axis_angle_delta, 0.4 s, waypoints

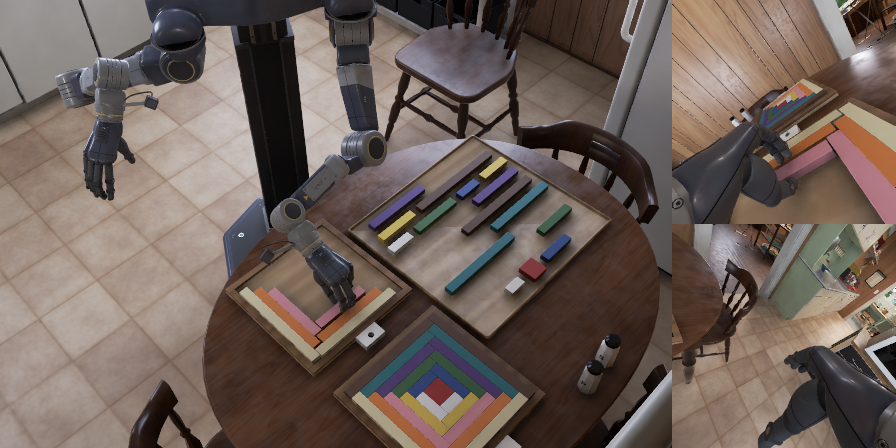R 332 -401 264, 0 0 -100, 88 -48 0, 96, tips 15 -12 123, 21 106 124, 4 106 125, -13 107 122, -28 104 102. L 640 41 34, 31 17 -93, -78 -51 -36, 27, tips 14 -25 124, 23 -66 125, 6 -67 125, -10 -42 56, -22 -41 51. Base. Camera 1575 -97 1434, -64 10 -76, 21 98 -5

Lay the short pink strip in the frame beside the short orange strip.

right position: 0.0 0.0 0.0; rotation: -0.59 0.57 -0.58 0.2
left position: 0.4 0.3 0.0; rotation: 0.62 0.26 -0.74 0.6; gripper: 2.8; thumb: 0.0 0.1 0.0; index: 0.0 -0.1 0.0; middle: 0.0 -0.2 0.0; ring: 0.0 0.1 0.6; little: 0.1 0.2 0.6
base: 0.0 0.0 0.0
